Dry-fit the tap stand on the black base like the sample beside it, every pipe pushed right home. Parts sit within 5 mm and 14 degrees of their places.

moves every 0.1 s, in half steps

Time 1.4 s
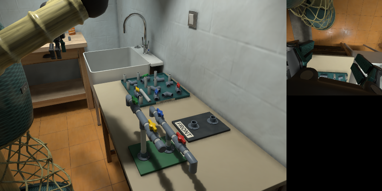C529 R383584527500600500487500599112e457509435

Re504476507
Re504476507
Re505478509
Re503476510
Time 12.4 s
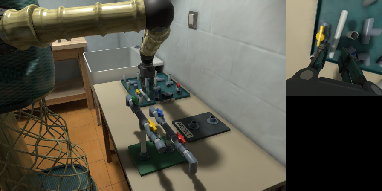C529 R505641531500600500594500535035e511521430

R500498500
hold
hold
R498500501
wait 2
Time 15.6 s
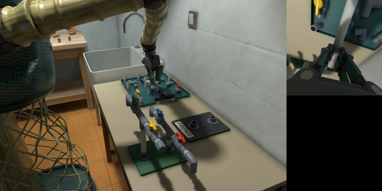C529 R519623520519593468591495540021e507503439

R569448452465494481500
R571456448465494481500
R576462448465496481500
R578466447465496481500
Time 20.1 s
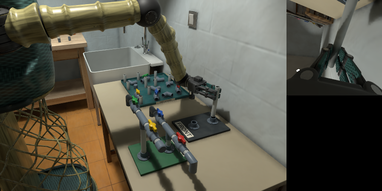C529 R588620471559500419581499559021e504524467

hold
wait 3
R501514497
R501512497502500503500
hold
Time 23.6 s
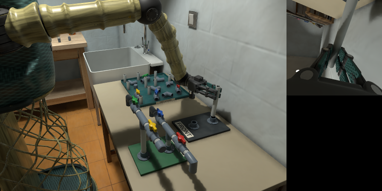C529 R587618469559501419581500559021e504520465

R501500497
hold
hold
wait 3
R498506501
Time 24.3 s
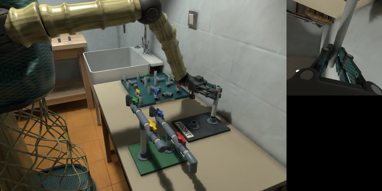C529 R587618469559501419581500559021e504520465

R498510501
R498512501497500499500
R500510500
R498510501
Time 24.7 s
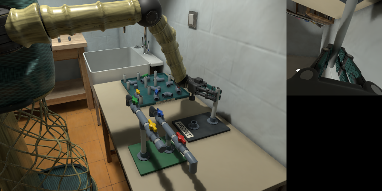C529 R587620469559500419581500559021e504523466

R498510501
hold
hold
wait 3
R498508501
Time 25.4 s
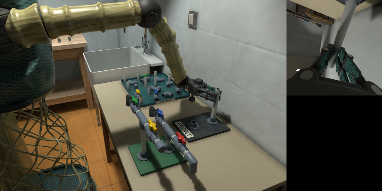C529 R587621469559499419581500559021e504524466

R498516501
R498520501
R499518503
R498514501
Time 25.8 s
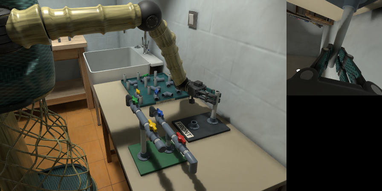C529 R587625469559499419581500559021e504528467

R498512501
R498508501
hold
hold
R498506501501500502515
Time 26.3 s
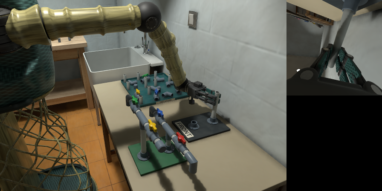C529 R587626469559499419581500559021e504529467

R498502501
hold
hold
hold
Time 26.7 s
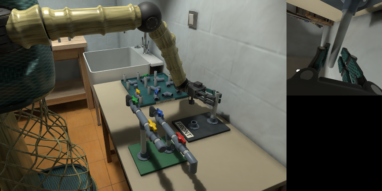C529 R587626469559500419581500559036e504529467

hold
hold
hold
R500474500
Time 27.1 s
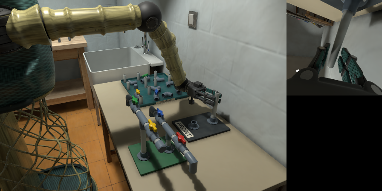C529 R587626469559500419581500559036e504528467

R498448501
R496426509
R489418521503500501500
R480422545509502504500
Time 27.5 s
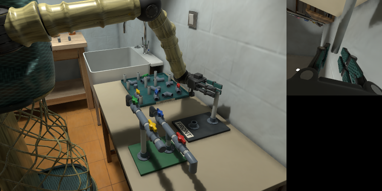C529 R586612471559501419581500559036e503516466

R471436564517502509505
R467456573525502515500
R469474572531504517500
R468488571534504517500
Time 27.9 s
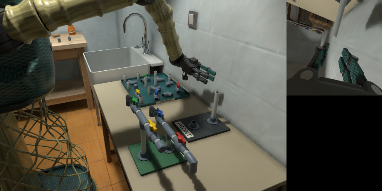C529 R580602486557520420582497558041e501502465

R468496571536504518500
R469500572536504518500
R467504573535504519500
R465508574534502517500
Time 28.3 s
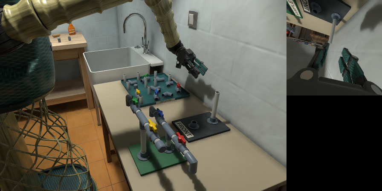C529 R572602501550547427584494554041e501498462

R467510573535502516500
R467514573536504518500
R467514573535504519500
R467518573535502519500
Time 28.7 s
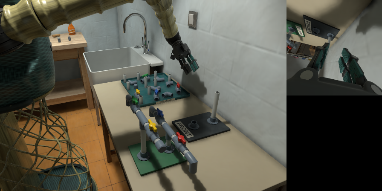C529 R565604517542569441586491551041e502499459

R467518573536502518500
R468518571536504518500
R466520572535504519500
R467524573535502519500
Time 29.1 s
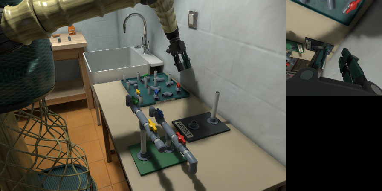C529 R558607533530587461588490546041e504503456

R467524573536502518500
R469522572536504518500
R468524571536504518500
R467526573536502518500
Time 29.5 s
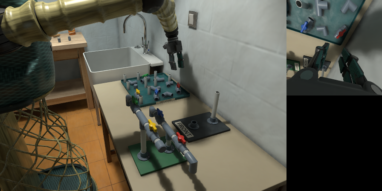C529 R551612549518597484590491542041e506510454

R466528572536502518500
R468526571536504518500
R468526571536504518500
R469528572536502518500
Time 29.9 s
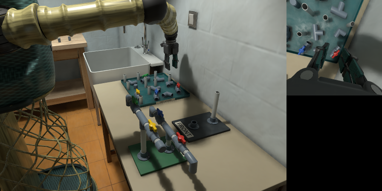C529 R544617565505599509592492538041e508520452

R469530572536502518500
R468532571536504518500
R468532571536504518500
R469532570536504518500
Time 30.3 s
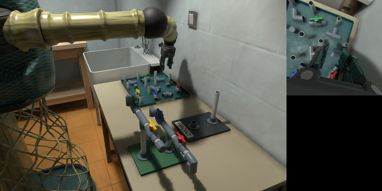C529 R538622578494595531594495535041e508534451

R469532570536504518500
R468536571536502518500
R467538573535502519500
R468544571524502513500
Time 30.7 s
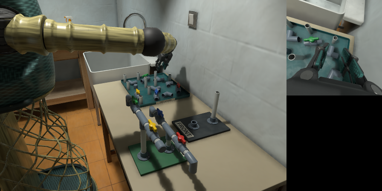C529 R531628593483583554595499533041e506552453

R469546565513502506500
R476540549
R484532528
R494518510502502499500
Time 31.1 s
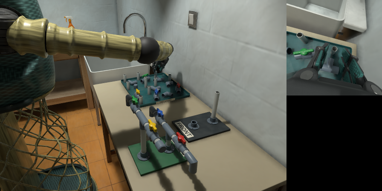C529 R525637606479577560595501532041e502561461

R499508503
hold
hold
hold
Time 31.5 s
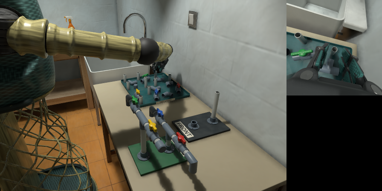C529 R525638607480577561595500531041e502562462

hold
hold
hold
R499518498
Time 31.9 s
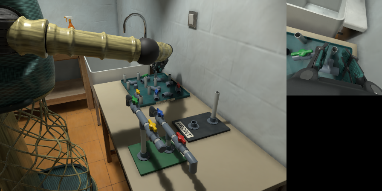C529 R525638607480577561595500531041e502562462

R501536497501500497500
R502544499
R503540501
R500538500
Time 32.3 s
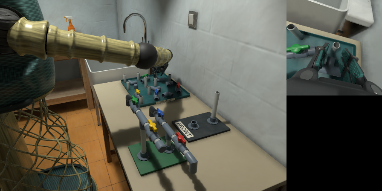C529 R525648606481577561595499531041e500567463

R498536501
R498530501
R498526501
R500514500
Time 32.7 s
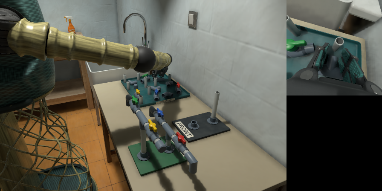C529 R525654606481577561595499531041e498571464

hold
hold
R500500500500500500460
hold
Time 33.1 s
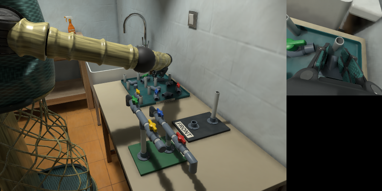C529 R525654606481577561595499531028e498572464

hold
R500500500
hold
hold
R500476500
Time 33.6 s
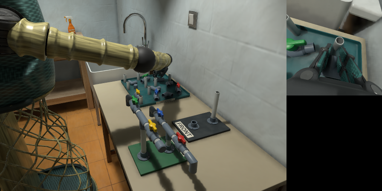C529 R525654606481577561595499531026e498572464

R501450497499498498500
R506430487497496490500
R510426471493494484500
R519426454488490477500
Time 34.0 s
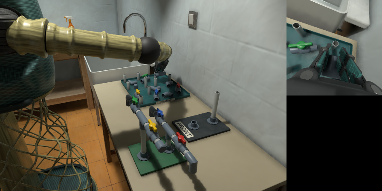C529 R527639602486580558594492534026e503560459

R525436441485488471500e529400466
R530446433483488468500
R531452428483488468500
R533458422485486467500
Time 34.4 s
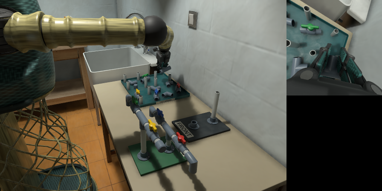C529 R533628588501587549586474544026e508539451

R534462419485486467500
R534464419483486468500
R535466418483486468500
R535468418483486468500
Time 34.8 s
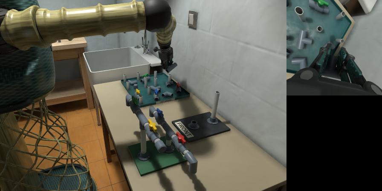C529 R540621572516590541575462554026e510523440

R537470417485486467500
R536472416485486467500
R534476417484486470500
R536476416484486470500
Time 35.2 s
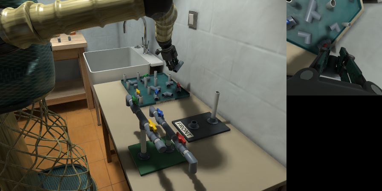C529 R548614552536587534556451567026e510510430

R536476416483484468500e494462448
R538476415484484470500
R538480415484482470500
R538480415483482471500
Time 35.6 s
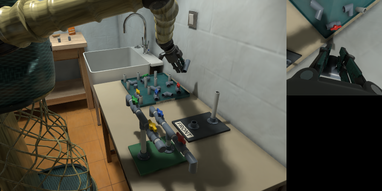C529 R555610536549582530537449578026e508502417

R537482413483482471500
R537482413482482474500e489480439
R537484413482480474500e488486437
R537488410482480474500e486486438
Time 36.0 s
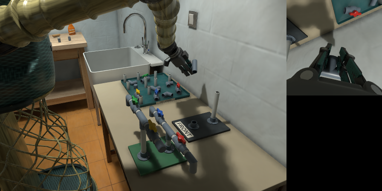C529 R564606514562573528512456589026e506497404

R537488410480480475500e484486438
R537488410479480477500e482486439
R537490410478478478500e481486441
R539492409476478479500e481486444
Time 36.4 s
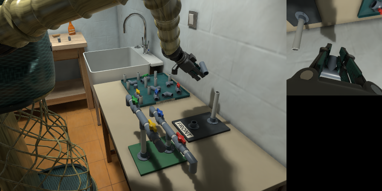C529 R571604497569567528493468594026e502494390

R538498408475478482500e479486445
R539504405475478485500e479486450
R538506408474478488500e480486454
R534516417476482491500e485488471
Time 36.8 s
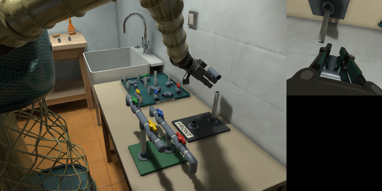C529 R581605475572564528472489596026e497491379

R529524431480484493500e491496482
R519528454484490496500e498502492
R509526476490494499500
R504516491
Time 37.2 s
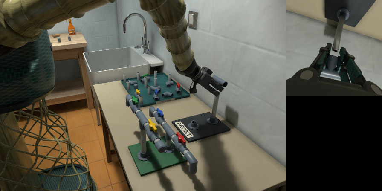C529 R584611466571565527465500594026e496491377

R501504497
R498498501
hold
hold
hold
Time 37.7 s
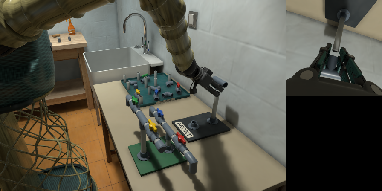C529 R584611465571565527465500594026e497491377

hold
R499506503501500497500
R500514504
R500518504
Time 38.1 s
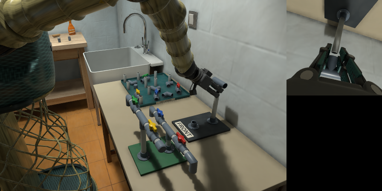C529 R585613466572564527465500594026e497493376

R500518504502498499500
R498514504
R498510501
R498506501
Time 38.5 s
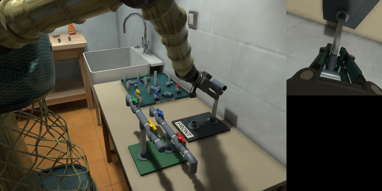C529 R585616466572563528465499594026e498497376

hold
hold
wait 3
R500504500499500498500
R500510500498500497500
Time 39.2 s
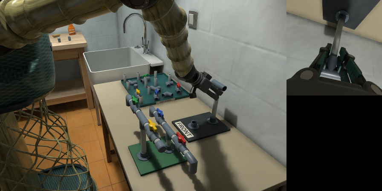C529 R585617466572563528465500594026e498497376

R498516501
R498518501
R500518500
R500516500
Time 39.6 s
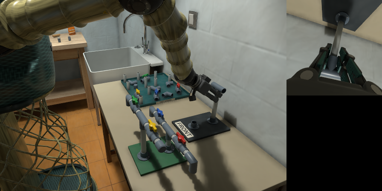C529 R585620466573562527465500594026e499500376

R500518500
R500522500
hold
hold
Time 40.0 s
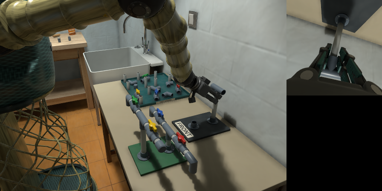C529 R585622466574562527465501594026e500502376

hold
R500504500498500501515
R501500502
hold
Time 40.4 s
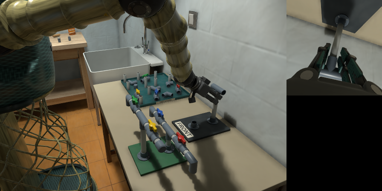C529 R585622466573562527465501594041e500502377

R500496500
hold
hold
hold
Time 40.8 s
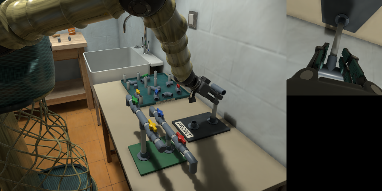C529 R585622466573562527465501594042e500501377

hold
R480490493e491500477
R457482486e482492462
R440480489504496502500
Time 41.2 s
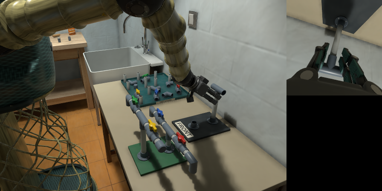C529 R582621465573563527465501594042e498501373

R435484504507490508500
R438490516511482514500
R443496525514478520494
R445498528514474524500
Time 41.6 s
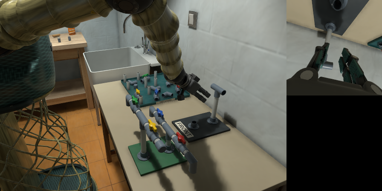C529 R567618467564566539455490589037e493498365

R446500530511474526500
R447502532507474528500
R448502533507476531500
R448502533503478533500
